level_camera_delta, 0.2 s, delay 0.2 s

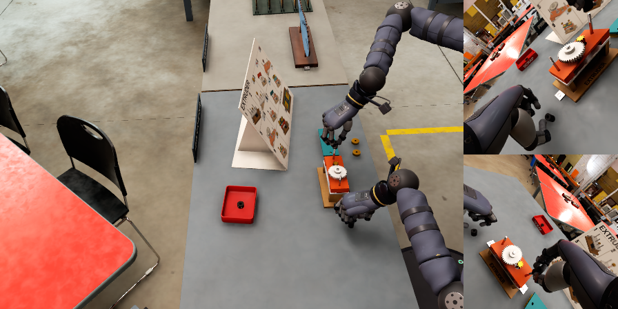R 258 935 987, 0 100 0, -94 0 -33, 6, tips 15 35 124, 24 55 125, 6 56 125, -10 43 56, -22 42 51. L 279 1040 773, 0 100 0, 96 0 -27, 13, tips 18 -27 107, 17 -66 108, 7 -44 74, -10 -40 66, -21 -39 60. Base. Camera 1923, -5 70 71, 100 7 0

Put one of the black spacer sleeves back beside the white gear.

R500503500499500502494t503516495i498491497m500492496r500500500l500500500 L500503501500500500501m500500499r500500500l500500500 B500500500
